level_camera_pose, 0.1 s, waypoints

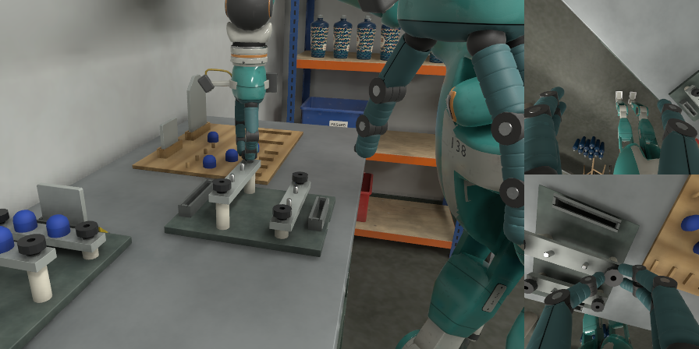R -19 235 719, 0 100 0, -14 0 99, 18, tips 0 -17 145, 12 17 146, -12 19 146. L 121 104 280, 0 100 0, -42 0 91, 126, tips 0 75 145, 12 -74 147, -12 -74 147. Base. Camera 1180, 1 36 93, 100 -2 0
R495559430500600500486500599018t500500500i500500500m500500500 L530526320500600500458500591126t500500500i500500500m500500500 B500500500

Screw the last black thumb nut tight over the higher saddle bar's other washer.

R495559430500600500477500597020t500498500i500501500m500501500 B500500501
